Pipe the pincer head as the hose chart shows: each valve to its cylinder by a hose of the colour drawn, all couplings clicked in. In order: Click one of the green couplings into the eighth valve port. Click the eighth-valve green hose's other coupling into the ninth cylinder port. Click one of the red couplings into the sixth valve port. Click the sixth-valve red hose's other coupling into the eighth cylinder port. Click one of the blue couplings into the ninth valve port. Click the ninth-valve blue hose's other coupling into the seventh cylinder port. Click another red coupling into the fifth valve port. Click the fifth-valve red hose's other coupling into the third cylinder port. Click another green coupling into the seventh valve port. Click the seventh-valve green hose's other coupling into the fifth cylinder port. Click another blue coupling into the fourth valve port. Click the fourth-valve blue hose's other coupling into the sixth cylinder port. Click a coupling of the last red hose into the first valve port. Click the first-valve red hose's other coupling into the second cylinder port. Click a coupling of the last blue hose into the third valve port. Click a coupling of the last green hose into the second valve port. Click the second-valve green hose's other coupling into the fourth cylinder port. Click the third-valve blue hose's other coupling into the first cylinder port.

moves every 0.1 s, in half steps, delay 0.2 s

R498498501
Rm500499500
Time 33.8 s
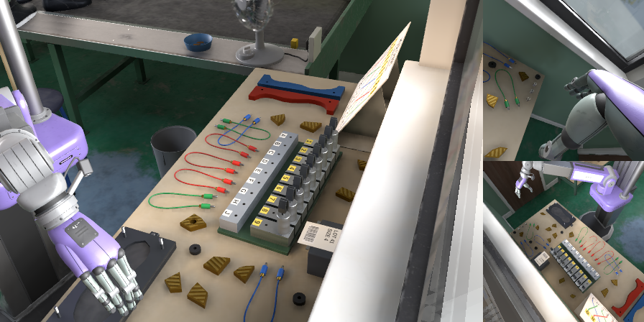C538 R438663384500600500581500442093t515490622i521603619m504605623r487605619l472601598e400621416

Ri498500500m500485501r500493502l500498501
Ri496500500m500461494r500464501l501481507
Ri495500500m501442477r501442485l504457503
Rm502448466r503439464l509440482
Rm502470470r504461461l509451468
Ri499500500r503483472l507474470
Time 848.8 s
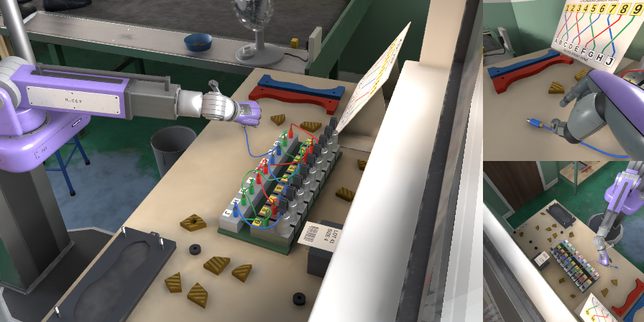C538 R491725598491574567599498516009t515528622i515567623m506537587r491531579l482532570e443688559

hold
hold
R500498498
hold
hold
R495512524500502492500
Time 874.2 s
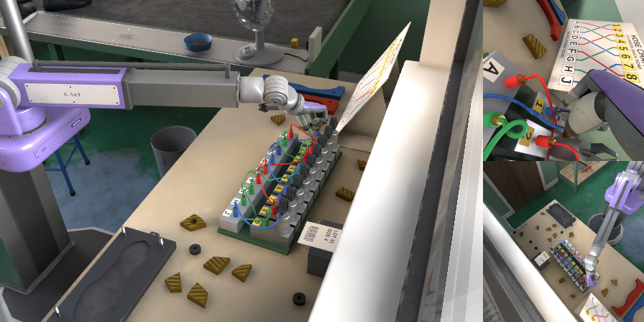C538 R545722566535590475561499579000t513541621i516559622m507533571r492529564l483531557e488675556

R500502500m500500499
R500500500t504510495i502488496m500500503r500500502l500500502
R498498498t502497499i500499500m500501508r500501507l500500506
R498496498t502488500i499508501m500503510r499502512l500501511
R496492499t501487501i498509501m500502507l500501508
R491482504i499509501m499503508r499502506
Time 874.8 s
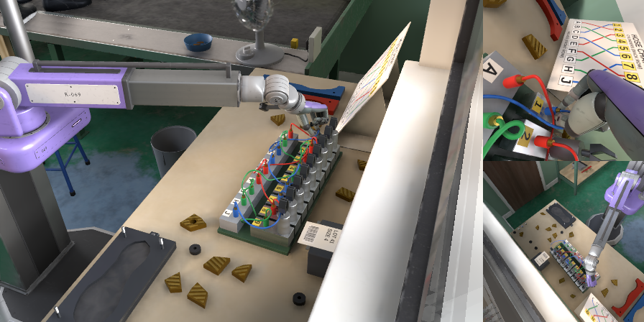C538 R545722566534591474561500579000t515537621i516560622m507533578r492529571l482531562e488674556

R485468507t500494501i499504500m499502507r500501503l500501502
R478456511i500501500m500501505l500501502
R470448513t500499500l500501504
R458440514500504502500t500501500
R447430512500508502500
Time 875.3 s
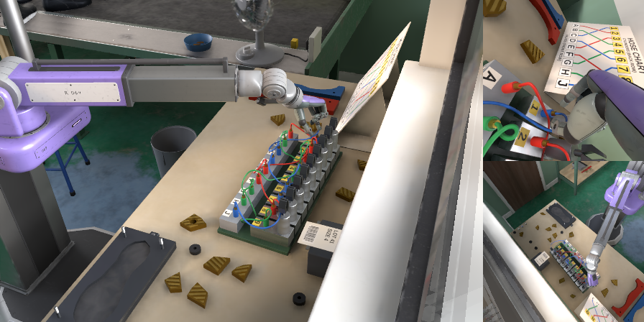C538 R542715568534591474561500579010t515527622i515568623m506536587r491531578l482532568e484667558

R428426508502516502500
R413426504502524502500
R399432497503528503500
R393444492503528503500
R395460489503526503500
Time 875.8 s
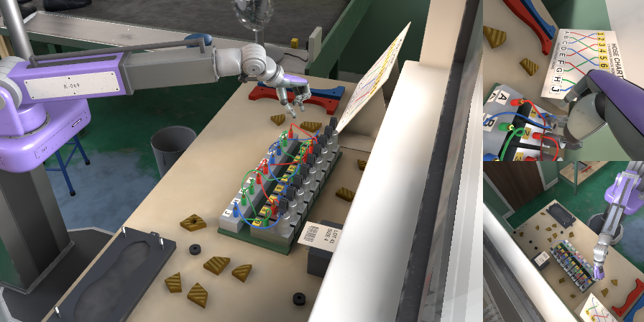C538 R523697570528591471572499569009t515528622i515567623m507536587r491532579l482532570e465653563

R403472487503522503500
R413484487501514504500
R427490488500508502500
R457496493500504502500
R483498496
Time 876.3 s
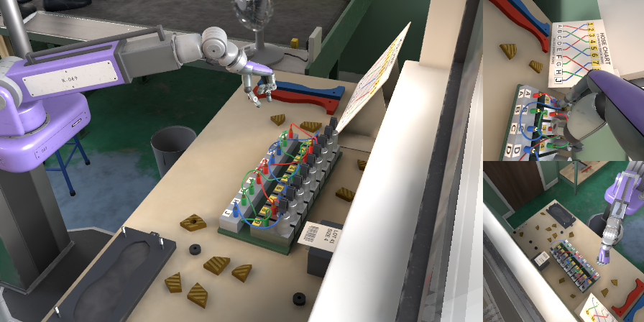C538 R501691568522592469582499557009t515528622i515567623m507536587r491532579l482532570e443647565

hold
hold
hold
hold
hold
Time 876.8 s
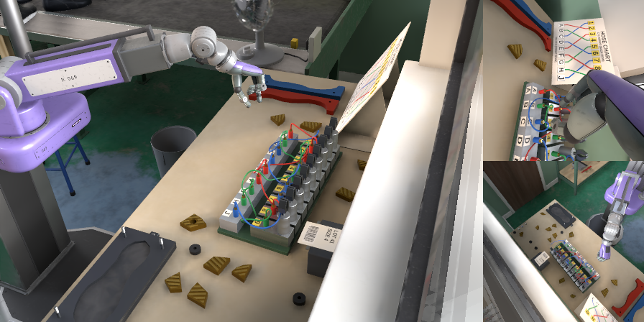C538 R498691567521593469583500556009t515528622i515567623m507536587r491532579l482532570e441647564

hold
hold
hold
hold
hold
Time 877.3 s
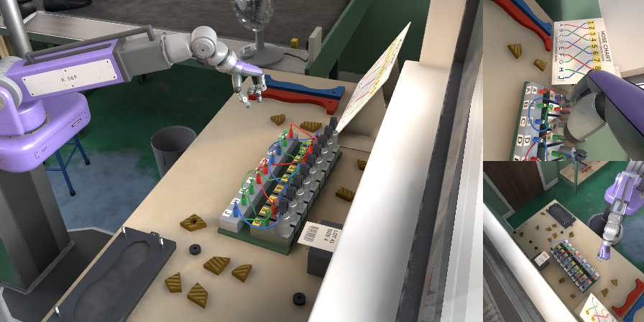C538 R498691567521593469583500556009t515528622i515567623m507536587r491532579l482532570e441647564

hold
